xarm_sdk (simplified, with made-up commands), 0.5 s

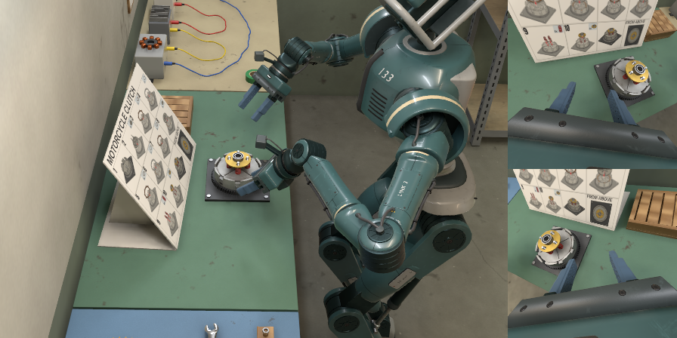R 430 -151 127, 61 36 -70, 50 -87 -1, 60. L 431 155 125, 61 -35 -71, -50 -87 0, 60. Base. Camera 465 1459 1236, -3 -77 -63, -100 1 3
right.set_servo_cartesian([430.3, -150.6, 127.2, -179.4, -45.3, 29.5])
right.set_gripper_position(466)
left.set_servo_cartesian([431.0, 154.8, 125.0, -179.8, -44.7, -30.2])
left.set_gripper_position(465)
base.move(0.0, 0.0, 0.0)

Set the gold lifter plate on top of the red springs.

finish()
